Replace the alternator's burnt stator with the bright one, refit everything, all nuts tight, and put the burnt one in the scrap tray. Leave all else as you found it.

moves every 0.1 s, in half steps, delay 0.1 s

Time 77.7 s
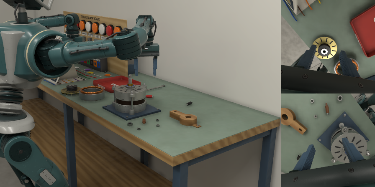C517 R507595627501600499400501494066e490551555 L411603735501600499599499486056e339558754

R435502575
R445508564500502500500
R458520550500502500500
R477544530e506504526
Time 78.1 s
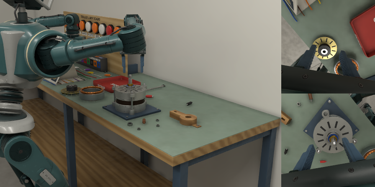C517 R493596643501600499400501497066e494548569 L411603736501600499599499486056e339558754

R490568512501502502500
R497572504
R500564500
R502546499
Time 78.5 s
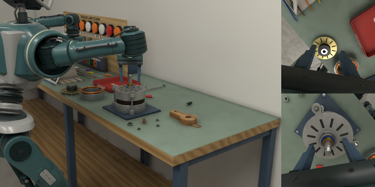C517 R490610647500600499400500498066e495552573 L411603735501600499599499486056e339558754

R502530499
R500514500
hold
hold
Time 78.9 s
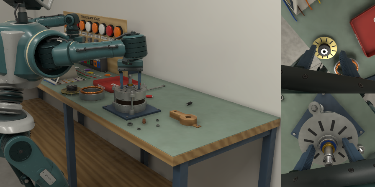C517 R490615647500600499400500498066e496555573 L411603735501600499599499486056e339558754

R500502500500500500460
R500502500500500500460
R500502500500500500460
R500502500500500500460
R500502500500500500490
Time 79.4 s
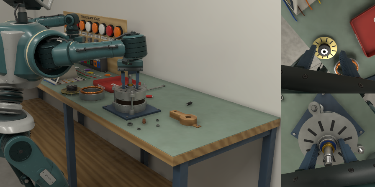C517 R490615647500600500400500498049e496555573 L411603735501600499599499486056e339558754

R500502500500500500490
R500502500500500500490
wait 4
R500486500
R500470500
R500444500
R500424500
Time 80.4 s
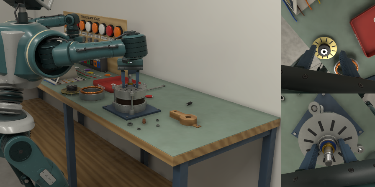C517 R490613647500600499400500498049e496554573 L411603735501600499599499486056e339558754

R500408500e492458502
R500400500e490454503
R504408494e491464500
R510426484e492476488
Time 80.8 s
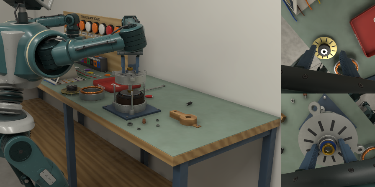C517 R490595647500600499400500498049e494546573 L411603735501600499599499486056e339558754

R522450464e491488469
R533472445499500498500e489502447
R544488426e485512436
R550496417
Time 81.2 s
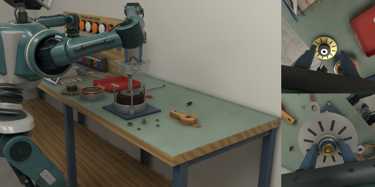C517 R493584641500600500400500498049e492544566 L411603736501600499599499486056e339558754

R552496413
R552496413
R553496410
R553496410
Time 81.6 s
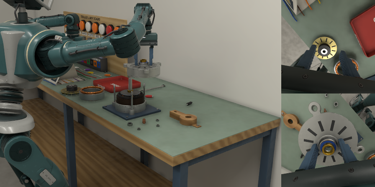C517 R506583620500600499400500498049e488549551 L411603735501600499599499486056e339558754

R553496410
R553496410
R552496413
R552498416
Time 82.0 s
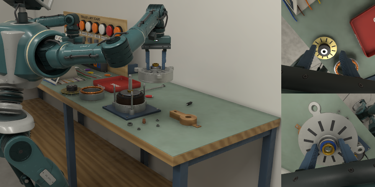C517 R518583600500600499400500498049e482554540 L411603735501600499599499486056e339558754

R546502423
R542508432
R536516442501500497500
R531526451
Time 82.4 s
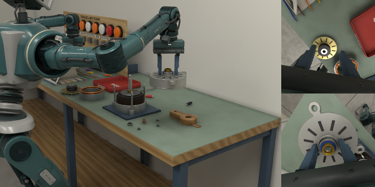C517 R528585583500600499400500498049e479557535 L411603735501600499599499486056e339558754

R525538461
R520550470
R513562478
R509570487
